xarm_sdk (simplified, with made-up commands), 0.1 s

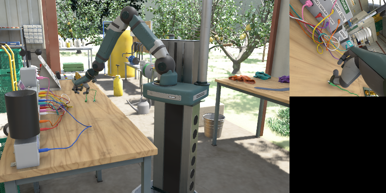R 197 -539 68, -19 -20 -96, 54 -84 7, 11, tips 17 28 107, 18 66 108, 6 44 74. Base. Camera 1286 722 482, -79 -55 -25, -57 82 1
arm.set_servo_cartesian([197.1, -539.2, 68.5, 176.1, 15.7, 31.5])
arm.set_gripper_position(101)
arm.move_thumb(17.4, 28.4, 106.6)
arm.move_index(17.5, 66.0, 108.0)
arm.move_middle(6.4, 43.6, 74.3)
base.move(0.0, 0.0, 0.0)

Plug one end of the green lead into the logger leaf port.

arm.set_servo_cartesian([156.8, -559.8, 51.0, 178.0, 22.9, 36.2])
arm.set_gripper_position(103)
arm.move_thumb(17.4, 28.1, 106.6)
arm.move_index(17.2, 65.3, 108.1)
arm.move_middle(6.4, 43.6, 74.4)
